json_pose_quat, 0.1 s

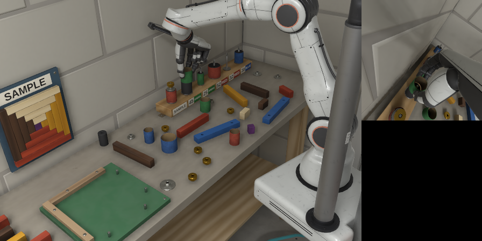R 689 73 135, 14 5 -99, 39 -92 1, 39, tips 21 34 176, 34 94 178, 9 95 177, -15 61 80, -31 60 72. Base. Camera -517 894 832, 71 -46 -54, -57 -82 -5
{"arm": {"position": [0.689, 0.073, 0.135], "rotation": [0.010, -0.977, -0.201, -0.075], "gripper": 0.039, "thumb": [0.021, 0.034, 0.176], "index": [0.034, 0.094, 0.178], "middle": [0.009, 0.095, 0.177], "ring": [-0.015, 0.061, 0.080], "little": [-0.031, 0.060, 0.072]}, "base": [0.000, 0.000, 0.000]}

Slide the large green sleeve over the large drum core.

{"arm": {"position": [0.689, 0.073, 0.131], "rotation": [0.007, -0.977, -0.201, -0.076], "gripper": 0.024, "thumb": [0.022, 0.055, 0.171], "index": [0.032, 0.081, 0.175], "middle": [0.009, 0.087, 0.175], "ring": [-0.014, 0.060, 0.079]}}
